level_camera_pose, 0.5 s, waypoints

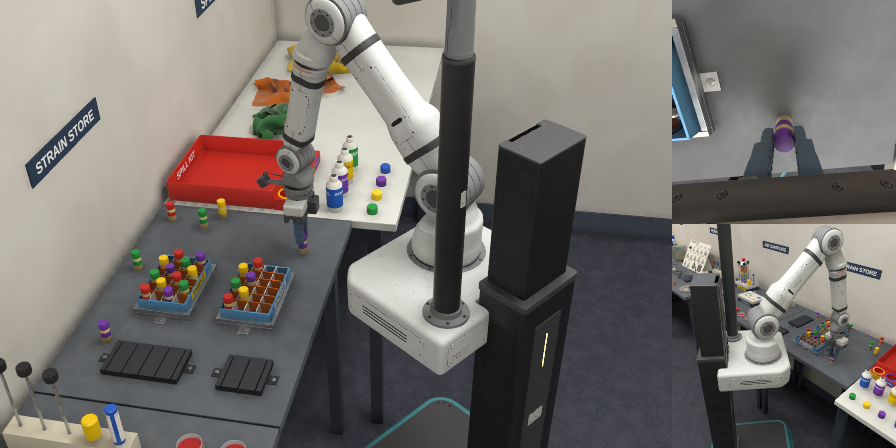R -128 1134 1589, 0 100 1, 22 0 97, 21. Base. Camera 1190, -2 57 82, 100 4 0
R468783647500600501522500597021 B500500500

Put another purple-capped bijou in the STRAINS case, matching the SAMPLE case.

R460765629500600501522500597013
